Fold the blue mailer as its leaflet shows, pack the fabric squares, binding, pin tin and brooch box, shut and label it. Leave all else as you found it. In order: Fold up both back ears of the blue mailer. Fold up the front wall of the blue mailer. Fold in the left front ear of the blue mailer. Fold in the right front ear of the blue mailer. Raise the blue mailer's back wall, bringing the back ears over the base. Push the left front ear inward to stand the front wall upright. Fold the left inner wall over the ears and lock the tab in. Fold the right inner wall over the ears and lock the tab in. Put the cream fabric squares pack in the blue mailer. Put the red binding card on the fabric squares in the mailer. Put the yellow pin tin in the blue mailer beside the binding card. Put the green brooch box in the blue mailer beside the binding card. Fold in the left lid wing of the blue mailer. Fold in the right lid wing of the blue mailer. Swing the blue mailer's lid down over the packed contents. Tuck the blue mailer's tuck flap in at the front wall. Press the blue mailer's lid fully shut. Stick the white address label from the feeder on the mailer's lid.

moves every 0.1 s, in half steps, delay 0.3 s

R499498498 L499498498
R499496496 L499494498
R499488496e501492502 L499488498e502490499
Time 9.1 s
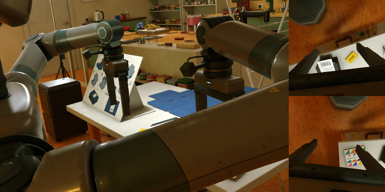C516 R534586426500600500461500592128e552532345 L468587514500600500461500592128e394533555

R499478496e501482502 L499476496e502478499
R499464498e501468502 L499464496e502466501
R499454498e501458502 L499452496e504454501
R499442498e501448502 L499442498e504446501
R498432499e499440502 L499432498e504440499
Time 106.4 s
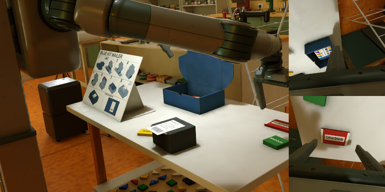C516 R614610531522596515444500583128e549527453 L529575676550581470579473555000e412509677

hold
hold
hold
R496498501
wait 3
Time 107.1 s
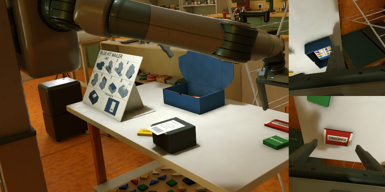C516 R615610529522596515444500583128e549527452 L529575676550581470579473555000e412509677

hold
R498510499502500499500
R500526500
R500542500
R502550499e496522522
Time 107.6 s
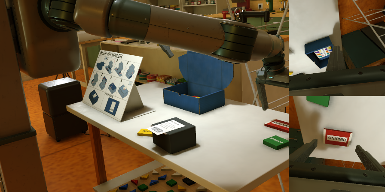C516 R614610530522596515444500583128e549527452 L529575676550581470579473555000e412509677

R500550500499500498500e496522522
R500546500e496520522
R499536498
R499524498
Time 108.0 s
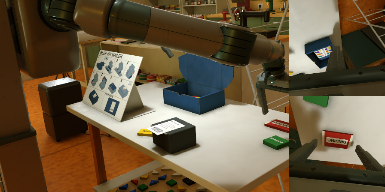C516 R615616530522596516444500583128e548530454 L529575676550581470579473555000e412509677

R498512499
hold
hold
hold
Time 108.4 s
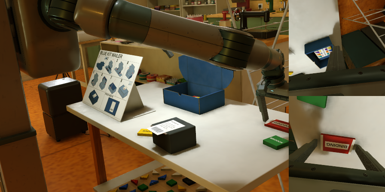C516 R615623530523596515444500583128e548533455 L529575676550581470579473555000e412509677

R498498501502500499478
hold
hold
R498498499500500500500
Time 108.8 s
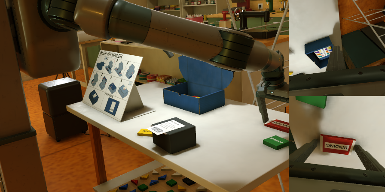C516 R615623530523596515444500583128e548533456 L529575676550581470579473555000e412509677

R498494499
R496476501
R493454506
R486432523
R473422543
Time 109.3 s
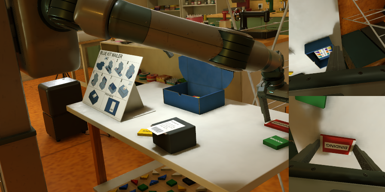C516 R615623530523596516444500583109e548533455 L529575676550581470579473555000e412509677

R459420570
R450424589e516470549
R442428602
R434432606500498500500
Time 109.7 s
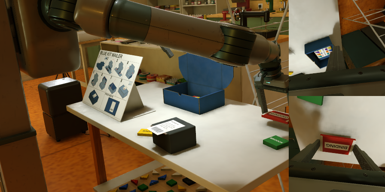C516 R612614534523596516444500583109e549530455 L529575676550581470579473555000e412509677

R426438606
R422442605
R417448603
R412454600e503488578
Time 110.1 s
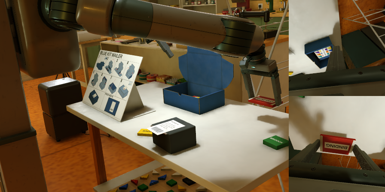C516 R604603550523596516444500583109e551525462 L529575676550581470579473555000e412509677

R403460598
R400466595
R398470593
R395476592501498502500
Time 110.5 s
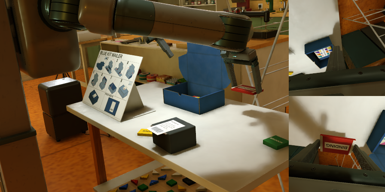C516 R591595566523596516444500583109e552524472 L529575676550581470579473555000e412509677

R396482594e487500593
R398490595
R407504599
R417518603
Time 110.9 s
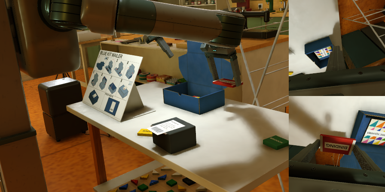C516 R575591582523596516443500582109e551523484 L529575676550581470579473555000e412509677

R433534608
R445540613
R454540617e443516622
R461532613
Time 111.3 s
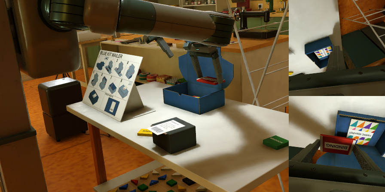C516 R561592598522596516443500582109e548524500 L529575676550581470579473555000e412509677

R468520592
R477512567
R488506537
R494502516
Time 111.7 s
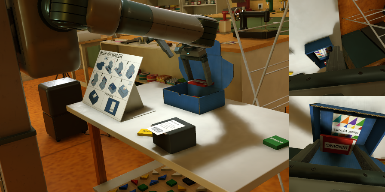C516 R554598617522596515443500582109e540527519 L529575676550581470579473555000e412509677

R497498505
hold
hold
hold
